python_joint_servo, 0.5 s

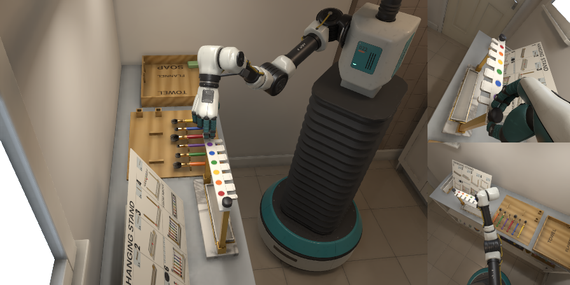R joints 65 10 68 27 -100 -27, 663 -259 259, -1 0 -100, 86 52 0, 24, tips 16 26 124, 24 65 126, 7 66 125, -9 40 60, -21 39 55. Torso joints 345. Base. Camera 1378 243 1016, -61 -41 -68, -60 80 6
arm.servo_j([1.141, 0.177, 1.189, 0.477, -1.740, -0.463])
arm.gripper.move(0.024)
arm.move_thumb(0.016, 0.026, 0.124)
arm.move_index(0.024, 0.065, 0.126)
arm.move_middle(0.007, 0.066, 0.125)
arm.move_ring(-0.009, 0.040, 0.060)
arm.move_little(-0.021, 0.039, 0.055)
torso.move(0.345)
base.move(0.000, 0.000, 0.000)

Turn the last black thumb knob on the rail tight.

arm.servo_j([1.080, -0.058, 1.199, -0.383, -1.685, 0.460])
arm.gripper.move(0.005)
arm.move_thumb(0.018, 0.042, 0.120)
arm.move_index(0.023, 0.057, 0.124)
arm.move_middle(0.006, 0.058, 0.123)
arm.move_ring(-0.009, 0.040, 0.063)
arm.move_little(-0.021, 0.040, 0.057)
